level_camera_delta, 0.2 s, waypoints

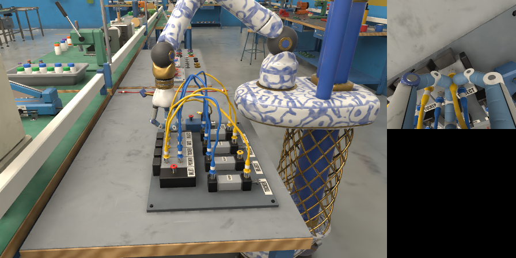R -94 432 870, 1 100 0, 84 0 54, 6, tips 0 -8 130, 11 5 132, -13 4 133. Base. Camera 1309, 0 45 89, 100 1 0

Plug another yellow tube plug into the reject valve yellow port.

R498507500500501500497t500510492i479489482m522490482 B500500500
